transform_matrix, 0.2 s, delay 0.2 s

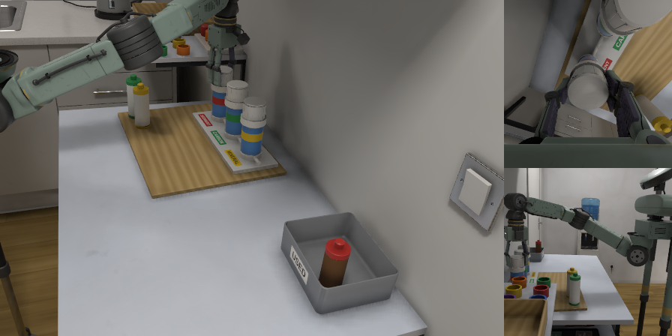R 805 137 164, 0 0 -100, -87 -49 0, 56. Base. Camera 427 -1079 652, 32 78 -53, 94 -33 8
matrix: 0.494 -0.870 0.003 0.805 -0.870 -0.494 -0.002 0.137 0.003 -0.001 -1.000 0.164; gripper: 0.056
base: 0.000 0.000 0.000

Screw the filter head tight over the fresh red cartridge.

matrix: -0.328 -0.945 0.000 0.805 -0.945 0.328 -0.005 0.137 0.004 -0.002 -1.000 0.164; gripper: 0.048
